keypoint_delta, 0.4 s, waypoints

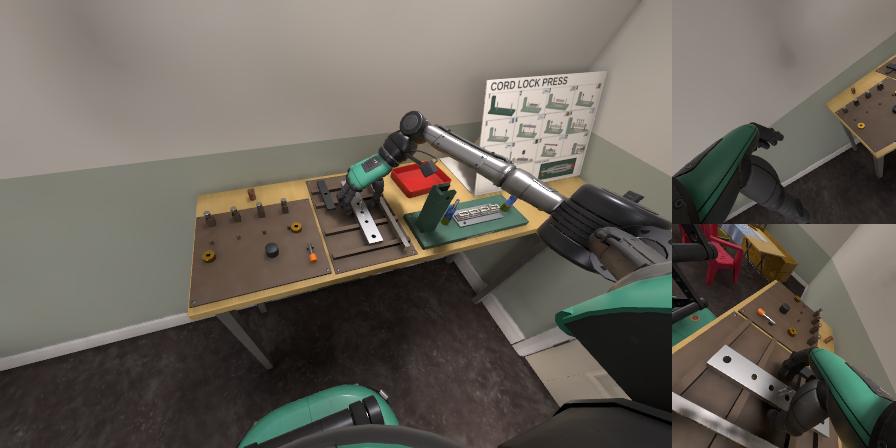R 84 450 436, -1 100 0, -96 -1 -27, 51, tips 15 14 124, 24 79 125, 6 80 126, -10 41 66, -21 39 59. L -421 110 83, 0 100 0, 31 0 -95, 96, tips 15 12 123, 21 -106 124, 4 -106 125, -13 -107 122, -28 -104 102. Base. Head -18 42. Camera 480, 4 77 64, 100 -5 0

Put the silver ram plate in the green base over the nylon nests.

R500507500496500499504500502m500500500r500500500l500500500 B500500500
